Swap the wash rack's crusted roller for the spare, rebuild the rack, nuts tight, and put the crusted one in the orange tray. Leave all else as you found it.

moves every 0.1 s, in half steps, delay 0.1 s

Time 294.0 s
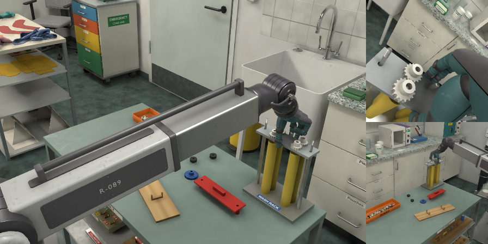C529 R580648483498600499578502562053t515512622i524579623m506580623r492529564l483531556e541600450

R500510498
R500508498
R500508498
hold
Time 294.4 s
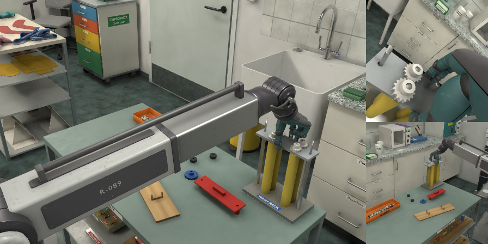C529 R579649483498600499578502562052t515512622i524579623m506580623r492529564l483531556e541601450

R502498498
hold
hold
R500500498
Rt503521496i499487499
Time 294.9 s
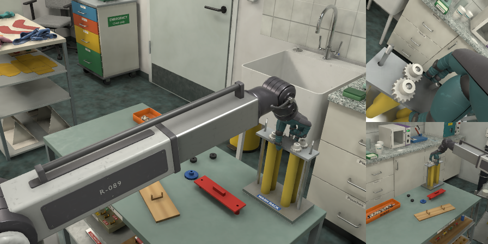C529 R580649483498600499578502562053t515512622i524579623m506580623r492529564l483531556e541601450

hold
Rt502519496i499488499m500490498
Rt501509499i500495500m500495499
Rt499500500i500501500m500501500r500499500
Rt500499500r500500499
Rt500499500r500500499
R502502500t500499500i500501500m500501500r500501500
Rt500498500i500502500m500502500
R502494498t500495500i500506500m500506500r500500502l500500502
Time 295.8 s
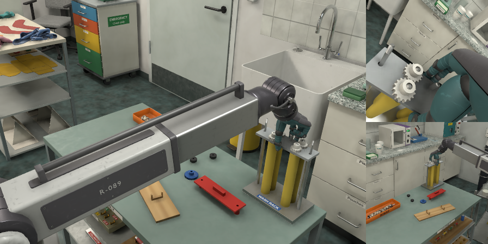C529 R579649483498600499578502562059t515509623i524583623m506583623r492529565l483531556e541601450

R500484498t500491499i500509500m500509500r500499505l500500505
R500472498t500494499r500499506l500501510
R502464498t500498500r499502509l500501507
R502466498t500502500
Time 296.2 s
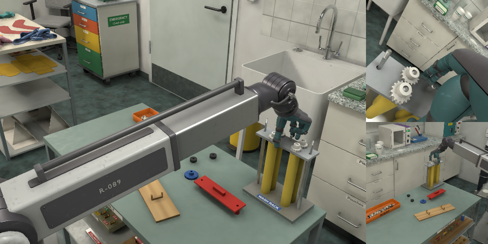C529 R579644483498600499578502562074t515502622i524591623m506591623r492529572l483531564e541597450

R502476498r499502505l500500505
R502486498r500501503l500501506
Rr500501502
Rl500501502
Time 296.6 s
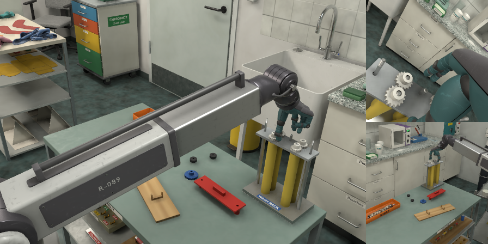C529 R580641483498600499578502562072t515504622i524591623m506591623r492532578l482532570e541594450

Rl500501501
R500500498t500501500i500499500
R493490494t500504500i500496501m500496500
R484476490t500507500i500493501m500493500l500500501
R457466488500498498500t500510500i500490500m500490500
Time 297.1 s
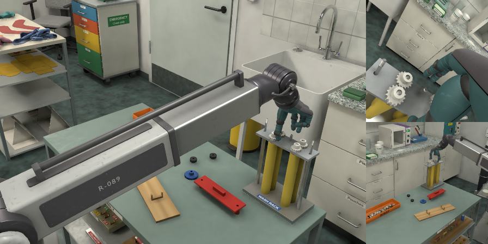C529 R578638482498600499578502562065t515508622i524587623m506588623r492532578l482532570e539592449

R429462488t500510500i500490500m500489500
R409478496i500493500m500489500
R402506509500498500500t500505500i500493500m500489500
R405532520t500504500m500494500
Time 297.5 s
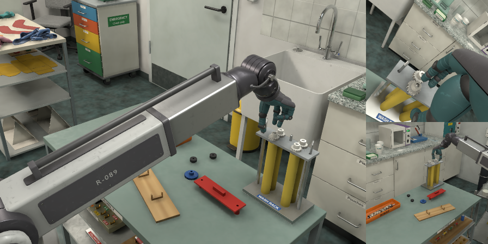C529 R557635483500600500578500563041t515518622i524575623m506573623r492532578l482532570e522589448

R410548529t500506500i500494500m500496500
R417560533t500502500
R423566534t500501499i500494499m500496499r500499499l501500500
R428570537t500500499i500499500m500499500r500499500l500500501
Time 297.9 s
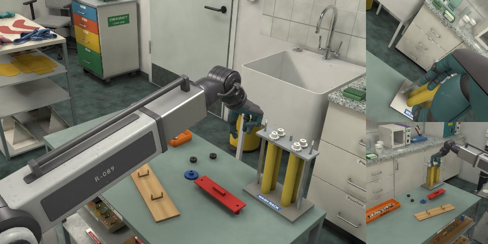C529 R539649491500600499578501563033t515521622i524569623m506569623r492531578l482532570e505600453

R432572538t500504500
R436574539502498500500t500505499i500499499m500498499r500500499l500501500
R440578540t500499501i500500499m500501500r500500499l500501500
R442580540t500501501i500501500
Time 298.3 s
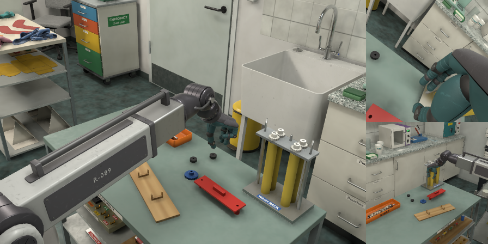C529 R527663499500600500577500564029t515525621i524569622m506568622r492531578l482532570e493613459

R444582541t500500501i500501501
R446582539t500502500
R448582540
R455578537
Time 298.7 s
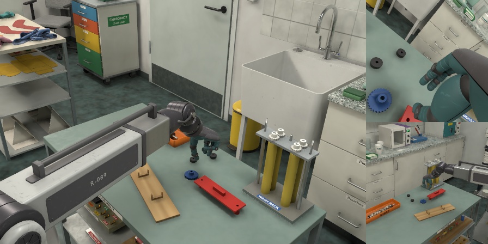C529 R515681508500600500577500564030t515525622i524570623m506570623r492531578l482533570e483628467

R464572531
R478554518
R492530506
R502510500
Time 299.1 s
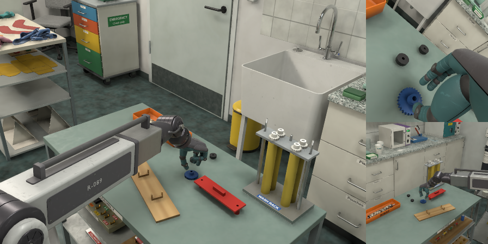C529 R510693513500600500577500564030t515525622i524570623m506570623r492531578l482533570e479638471

R502502498
hold
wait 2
R502508498
R502518498
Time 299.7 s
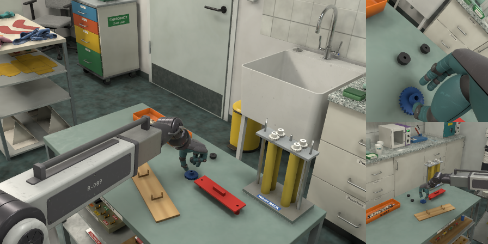C529 R510693513500600500577500564030t515525622i524570623m506570623r492531578l482533570e479639471

R503526497
R503526497
R502520498
R502512500
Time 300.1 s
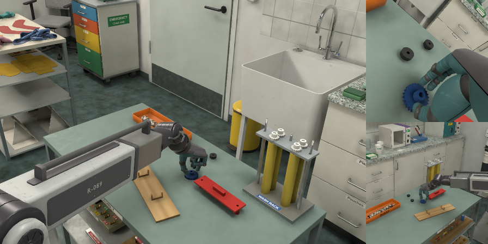C529 R510698512500600500577500564030t515525622i524570623m506570623r492531578l482533570e479643471

hold
R502502498
hold
hold
